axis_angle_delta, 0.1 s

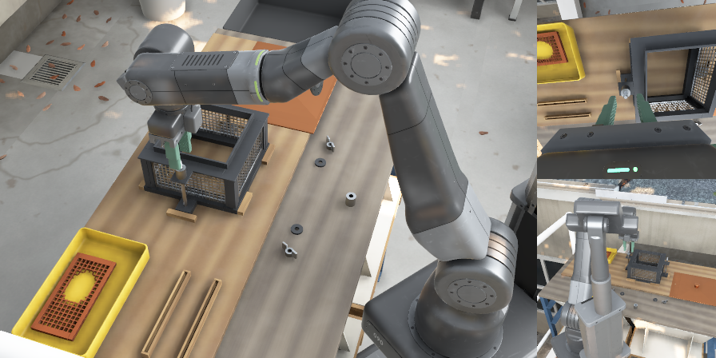R 339 -469 1014, 0 0 -100, -79 -61 0, 36. Camera 689 357 1894, -37 -57 -73, -83 55 -1

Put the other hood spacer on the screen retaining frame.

position: -2.7 1.6 1.4; rotation: -0.79 -0.60 0.11 0.1
